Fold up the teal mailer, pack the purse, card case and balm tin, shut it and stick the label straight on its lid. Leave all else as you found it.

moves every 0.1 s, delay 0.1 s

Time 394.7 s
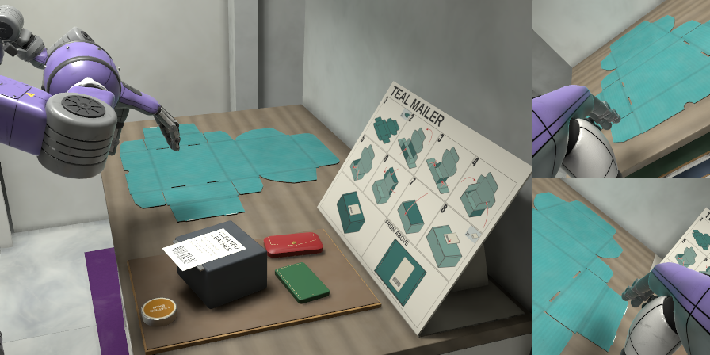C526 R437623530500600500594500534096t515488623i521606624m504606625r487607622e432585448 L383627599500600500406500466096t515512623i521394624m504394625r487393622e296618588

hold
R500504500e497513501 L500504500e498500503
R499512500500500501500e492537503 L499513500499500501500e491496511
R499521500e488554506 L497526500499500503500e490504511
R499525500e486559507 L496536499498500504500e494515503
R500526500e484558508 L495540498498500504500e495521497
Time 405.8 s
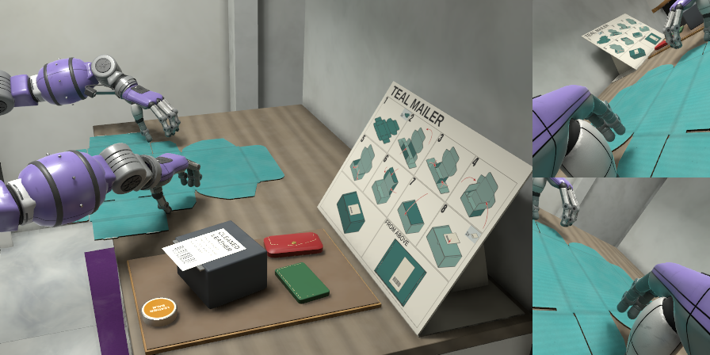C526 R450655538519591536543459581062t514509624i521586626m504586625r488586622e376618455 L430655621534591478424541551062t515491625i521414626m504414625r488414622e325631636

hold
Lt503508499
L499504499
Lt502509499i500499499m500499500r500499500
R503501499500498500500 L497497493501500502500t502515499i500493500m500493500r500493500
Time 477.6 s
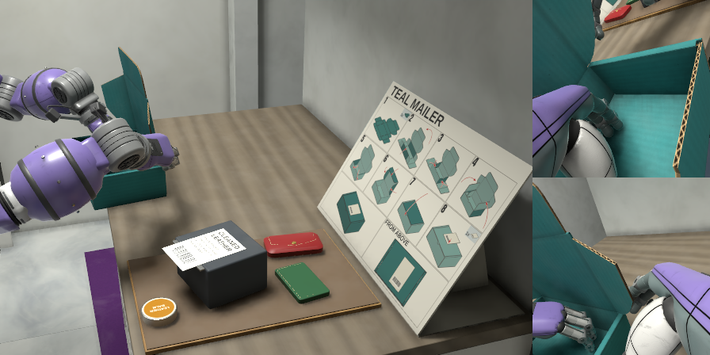C526 R433634536457565563582500557082t515499625i520598624m504595625r487595622e372626459 L416658566501600500407501537079t515501624i521406625m504407625r488405622e340631623

R484500516i502494502
R488500519i503494501
R492499519i503494501 Lm500493501
R496500513
R500500504i502500500
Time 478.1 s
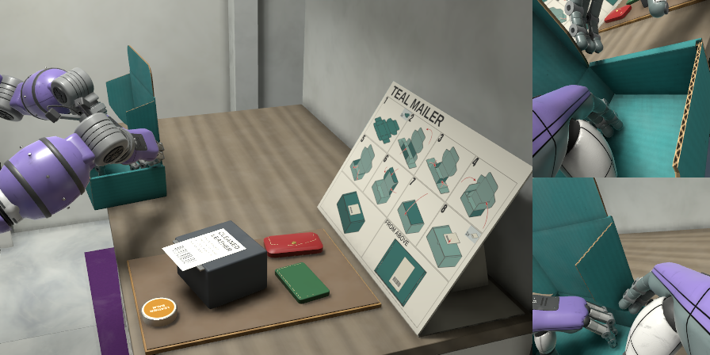C526 R426634543456564563582500557078t515499625i521591626m504594625r487595622e369629459 L416658566501600500407501537079t515501624i521406625m504407625r488405622e340631623

R504500492
R504500481i502502500
R495498473i501504500 Lm501493502
R484495467i500504500
R478492466499500499500
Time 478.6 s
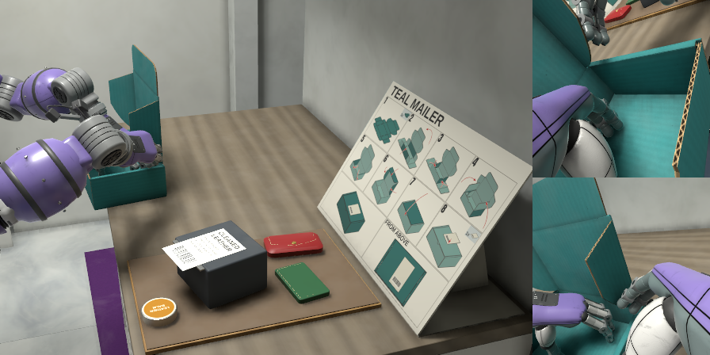C526 R425633537456564563582500557079t515499625i523592626m504594625r487595622e367628455 L416658566501600500407501537079t515500624i521406625m504407625r488405622e340631623

R478489469498501497500i499501500 Lm500492501
R487483483495503494500
R498477498492505491500
R504475506491506490500 L499511501t500499501
R505476508491506489500
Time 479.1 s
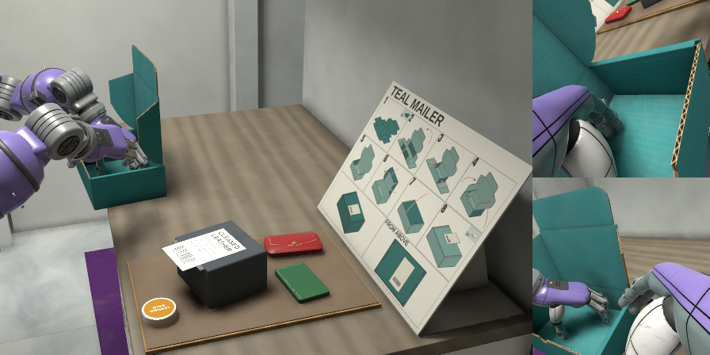C526 R416627525463571560584497554080t515499625i522594626m504594625r487595622e358621441 L416658566502600500407502537079t515500624i521406625m504407626r488405622e339631624

R505477508491506489500 Lm501491500
R505477508491506489500
R503486505495504493500
R502496502 Li500502501m500499500
R502500500500500500500 Lt500494501i500505501m500502500
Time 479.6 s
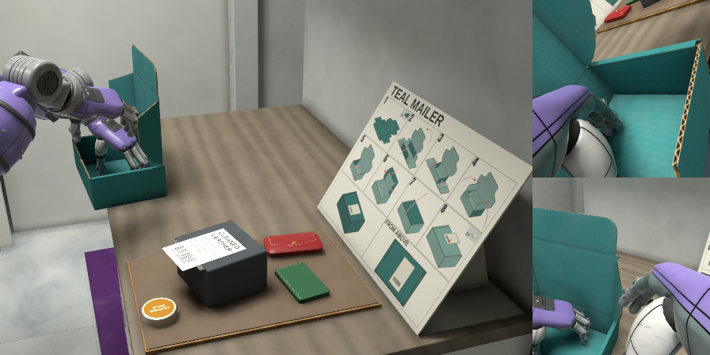C526 R419614528486586550588488545080t515499625i522594626m504594625r487595622e365615441 L416658566501600500407501537080t515500625i521406625m505405625r488405622e340631623

Lt500489501i500507501m500504500
Lt501487500i500507500m500505500
R501499502499500499500t500502500m500497500r500498500 Lt501486500
R502486511495501495500t500507500i499494500m500492500r500493500
R504473520490503490500t500511500i499490500m500488500r500489500 Lt501489501i500504501
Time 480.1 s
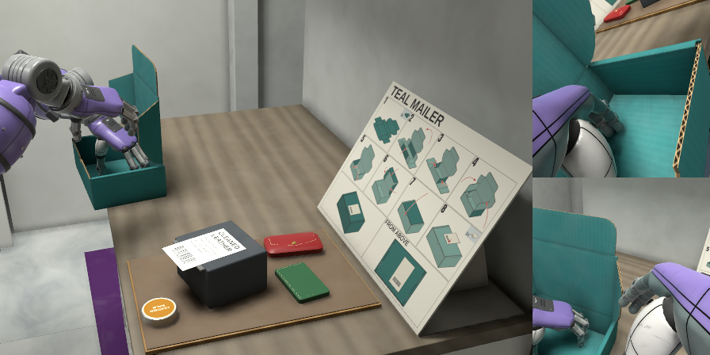C526 R419614529487586549588488545079t515500625i522594626m504594625r487594622e366614442 L416658566501600500407501537076t515499625i521409626m504407625r488405622e340631623

R505467523488504487500t500511500i500491500m500488500r500489500 Lt501492501i500501501m500501501
R505466523488504487500t500510500i500491500m500488500r500489500 Lt500495500i501500500
R505465523488505486500t500509500i500490500m500488500r500488500 L499511501500500501500t500497500i500499500m500499500
R505465524488505486500t500509500i500490500m500489500r500488500 Lt500499500
R508466527491504488500t500509500i500488500m500495500r500494500 Li500498500
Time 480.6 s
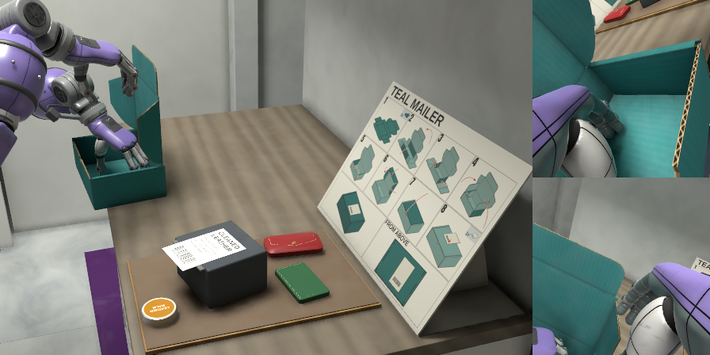C526 R422596539511595529588477542047t515515625i521579626m504575625r487577622e385605458 L416658566501600500407501537074t515498624i521410626m504409625r488405622e340631623

R512468530495502491500t500505500i500492500m500497500r500495500 Lt500499500m500498500
R517479530504500497500t500504500 Lt501500500
R521491527513497503500t500502499i500497499 Li501497499
R523496525517496506500t500507498i500495498m500497499 Lt500501500
R522499525518496506500t500502500i500500499m500499500
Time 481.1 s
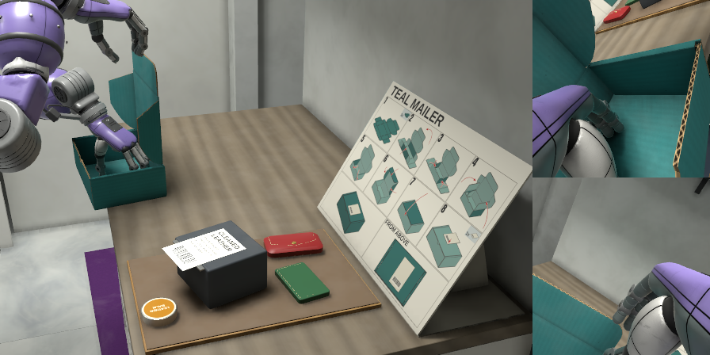C526 R429583553522594526586469540029t515524625i521568626m504568625r487568622e395597475 L416658566501600500407501538075t515498624i520410626m504407625r488405622e340631623

R519508521515497505500i500502500 Li500498500
R515518516511498503500m500501500 Lm500498501
R508526509507499502500
R503529502
R501519500
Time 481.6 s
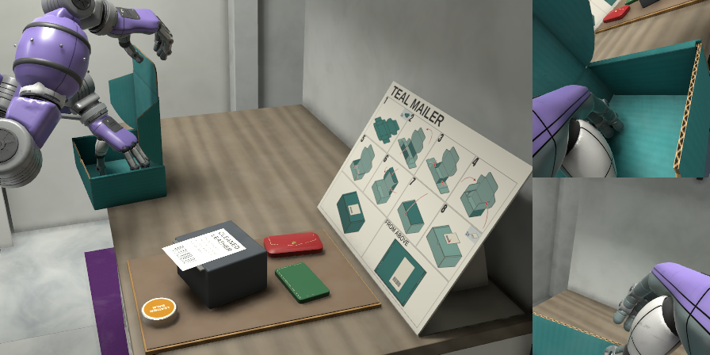C526 R438587565512586550586466537026t515526624i521567625m504567625r487568622e393607479 L416658566501600500407500538076t515499624i521408625m504408624r488405622e340631623

R501507500
Li500499500
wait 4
R502501500
hold
hold
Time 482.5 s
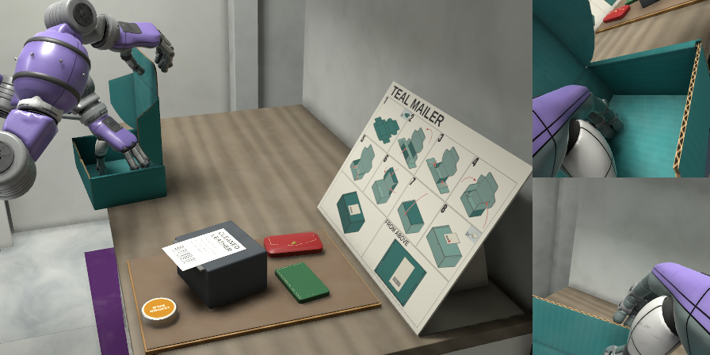C526 R438593565512585551587466537026t515526624i521567625m504567625r487568622e391610478 L416658566501600500407501538077t515499624i521407625m504408624r488405622e340631623

hold
Rt500506500i500497500m500496500r500494500
hold
Rt500505500i500496500m500495500r500494499
Rt500505500i500496500m500495500r500494499
Rt500504500i500496500m500495500r500494500
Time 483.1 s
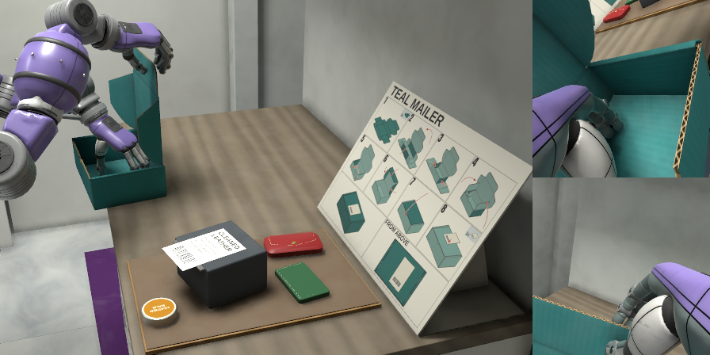C526 R438593565512585551587466537016t515532625i521564625m504563625r487561622e391610478 L416658566501600500407501538077t515499624i521407625m504408624r488405622e340631623

Rt500505500i500496500m500495500
Rt500505500i500496500m500495500r500495500
Rt500505500i500496500m500495500r500495500
Rt500505500i500496500m500495500r500496500
Rt500505500i500496500m500495500
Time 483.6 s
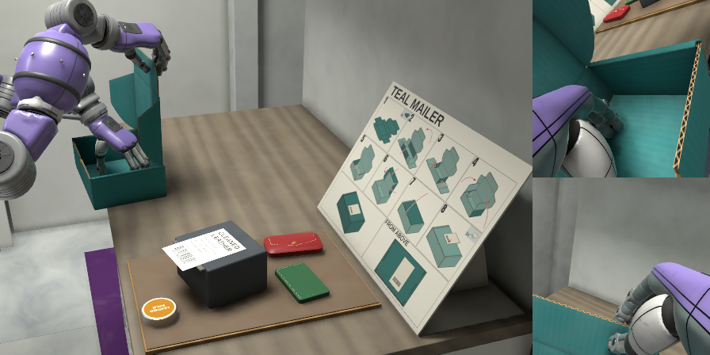C526 R438593565512585551587466537002t515539625i521557625m504555625r487553622e391610478 L416658566501600500407501537077t515499624i521407625m504408624r488405622e340631623

R498502499502500496500t500501499i500495500m500499500
R492505496505500489500t501512495i500496498m500497498r500498499
R487507494507500485500t502523490i499490495m500495496r501496498
R486508494507500484500t503530486i499485492m500492495r501495498
R487508494507500484500t502527488
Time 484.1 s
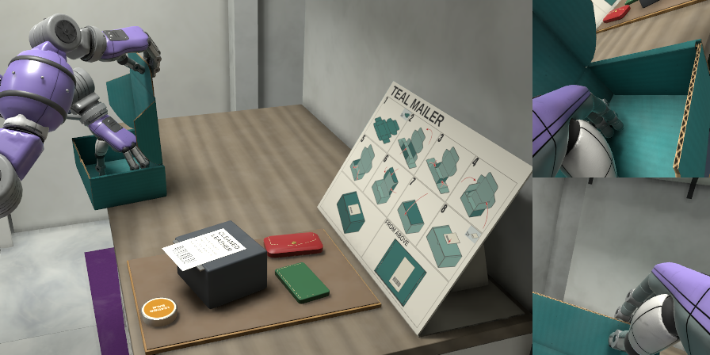C526 R434594563526578557579449534000t516542624i521557625m504554625r487552622e386616473 L416658566501600500407501537077t515499624i521407625m504408624r488405622e340631623

R486509494507500484500t502525488i499483493m501491496
R487511494508500483500m502490495e470525482
R489513496508500484500t501524488i498482492r501494497
R491516497507500484500
R493520498507500484500t500523489i497480491
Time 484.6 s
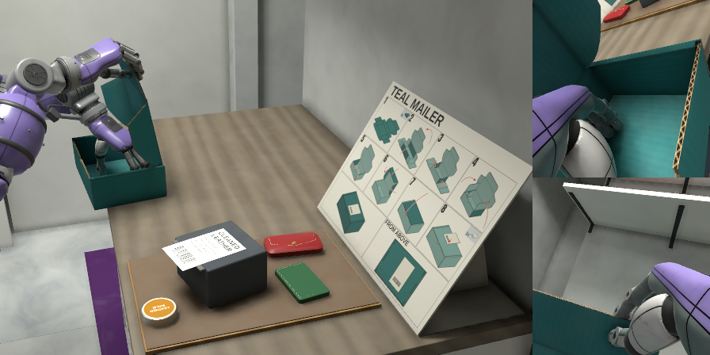C526 R428596560548557567558422524000t517544623i523558626m505554625r487552622e372629463 L416658566501600500407500537077t515499624i521407625m504408624r488405622e340631623

R494523499507500484500
R496525499506501485500t501524488i497482493m500490495r501495498
R498527500507501485500
R501528501507501485500
R503527502507501485500
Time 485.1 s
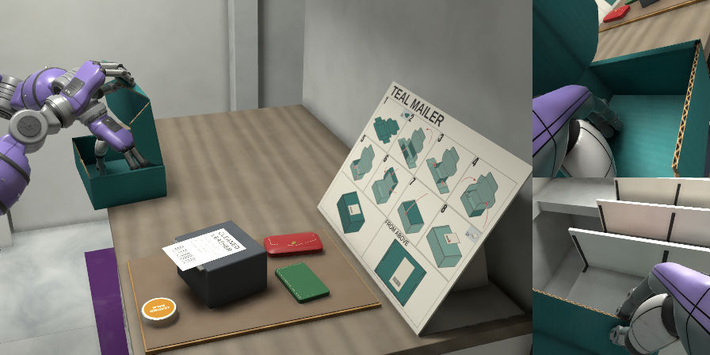C526 R424602558562529573529405513000t517546623i521558626m505557626r487556623e351644465 L416658566501600500407500537076t514499624i521407625m504408624r488405622e340631623

R505526503507500485500
R506525503507500486500t503525487i499486494m500489495
R506525503507500486500
R505521503505500490500t503527486i499488495
R504514502503500496500
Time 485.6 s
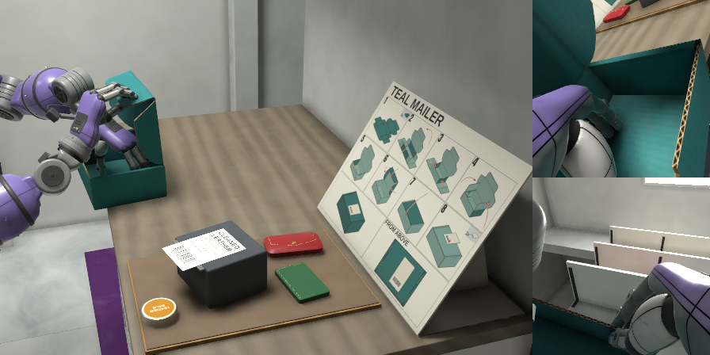C526 R425611559567499575498400500000t515543624i520555625m505558626r487558624e336653482 L416658566501600500407501537077t515499624i521407625m504408624r488405622e340631623

Rt504527486i500489496r502489495
hold
Rt505528486
R501503500498499507500t502515494i499495498m500494498r500494498
R498495499494500514500t499500500i499500500m500499500r500500501
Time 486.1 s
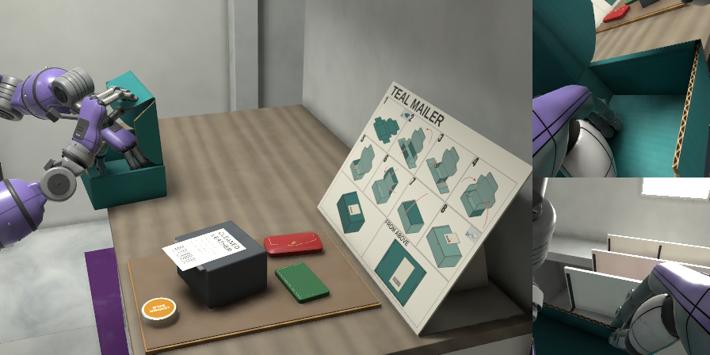C526 R425612559567496574495400498000t515543624i521555625m505558626r487559623e336654485 L416658566501600500407501537077t515499624i521407625m504408624r488405622e340631623

R495489498492500518500t500499500i499501500m500501500r500501500
R493484497492499519500t500499500i500502500m500502500r500501500
R492481496493499519500t500499500i500502500m500502500r500502499
R490480496493500518500t500497500i500502500m500503500r500503500
R491480493492500517500t500489500i500508499m500507499r501507499
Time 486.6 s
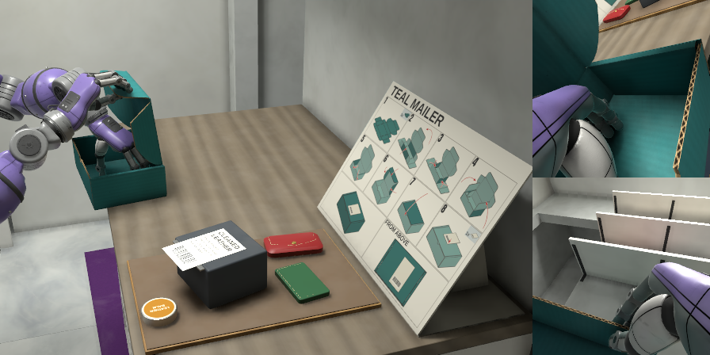C526 R422606558564523573524403510004t515541624i521559626m505560627r487561624e342649469 L416658566501600500407501537077t515499624i521407625m504408624r488405622e340631623

R496482487491500516500t500484500i500515499m500511499r501508498
R503488477489499515500t500481500i500517500m500514499r501508498e533452455
R510495466487498513500t500481500i500517501m500516500r500511499e524437443
R514498458486498512500t500482500i500516501m500516500r500514500 L497505502501504500500
R516499457486498513500t500482500i500516500m500517500r500516501 L496496504502510500500
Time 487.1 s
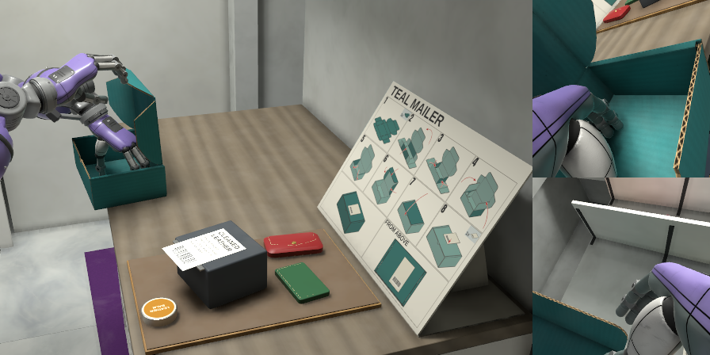C526 R420599547552554566550418527044t515519625i521579625m505577626r488573622e358625445 L416658566501600500407501537077t515499624i521407625m504408624r488405622e340631623

R515499457486498513500t500485500i500513500m499513500r500518500 L498491505503515498500
R514500457486499512500i500506500 L501492504505516495500t500501500
R511502457486501512500 L503497504507515494500
R507507459487504511500 L504500504508515494500t500501500
R502512463487507510500 L504500504508515494500
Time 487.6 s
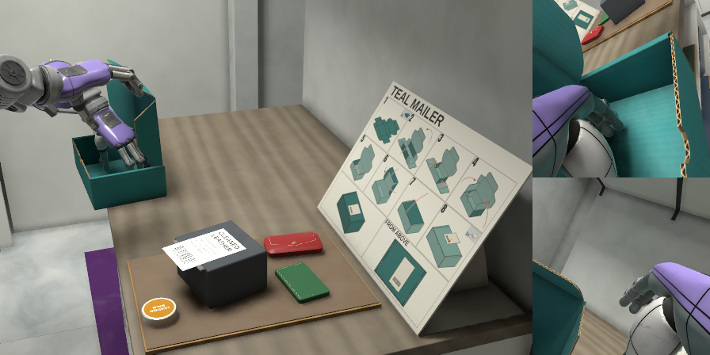C526 R427600520533582547568444548082t515499625i521596626m504595626r488595622e354585424 L417656569509599509421501562078t515500624i521407625m504406625r488405622e340627628

R499515467486509510500 L503500504508514494500
R498516468486509510500 L503500504508514494500
R497517467487510509500 L504500504508515493500
R497517468487510509500 L504500503508514493500
R498517468486509509500 L503500504508514494500
